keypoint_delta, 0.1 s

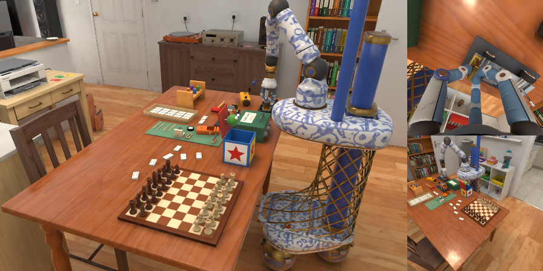R 373 676 1737, -3 100 -5, 37 6 93, 3, tips 0 -14 146, 7 5 145, -4 5 145. Base. Camera 760, 0 46 89, 100 0 0

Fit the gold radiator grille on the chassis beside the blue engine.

R501506499501500504497499496t500513494i488493492m514491490 B500500500
